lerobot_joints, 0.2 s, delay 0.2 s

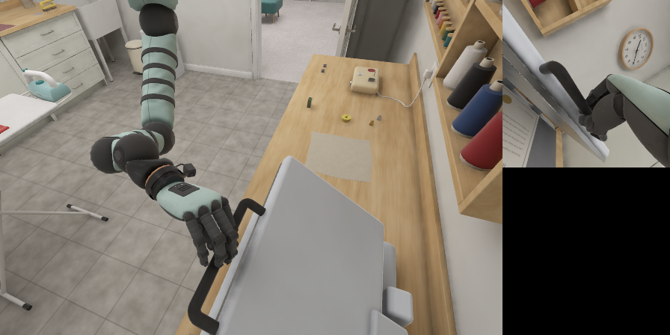R joints -70 49 82 -59 -36 12, 29 742 1204, -8 73 -68, -59 52 62, 4, tips 14 37 123, 21 53 124, 5 60 125, -12 61 121, -29 53 109. Torso joints 371. Base. Camera 44 938 1592, -23 -66 -72, -93 36 -4
{"j1.pos": -70.0, "j2.pos": 49.4, "j3.pos": 81.6, "j4.pos": -59.4, "j5.pos": -35.8, "j6.pos": 12.1, "grip.pos": 4, "thumb_x.pos": 14.3, "thumb_y.pos": 37.4, "thumb_z.pos": 123.0, "index_x.pos": 21.0, "index_y.pos": 53.1, "index_z.pos": 124.5, "middle_x.pos": 5.0, "middle_y.pos": 59.8, "middle_z.pos": 125.1, "ring_x.pos": -12.0, "ring_y.pos": 60.6, "ring_z.pos": 121.2, "little_x.pos": -29.4, "little_y.pos": 53.2, "little_z.pos": 109.0, "t1.pos": 371.5, "forward.pos": 0.0, "left.pos": 0.0, "turn_left.pos": 0.0}

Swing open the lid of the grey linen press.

{"j1.pos": -76.0, "j2.pos": 65.0, "j3.pos": 69.8, "j4.pos": -62.1, "j5.pos": -48.2, "j6.pos": 14.1, "grip.pos": 0, "thumb_x.pos": 20.2, "thumb_y.pos": 69.2, "thumb_z.pos": 107.1, "index_x.pos": 20.0, "index_y.pos": 37.1, "index_z.pos": 117.0, "middle_x.pos": 5.0, "middle_y.pos": 49.4, "middle_z.pos": 120.2, "ring_x.pos": -12.0, "ring_y.pos": 55.2, "ring_z.pos": 119.3, "little_x.pos": -29.5, "little_y.pos": 53.8, "little_z.pos": 109.7, "t1.pos": 371.8, "forward.pos": 0.1, "left.pos": -0.1, "turn_left.pos": 0.0}
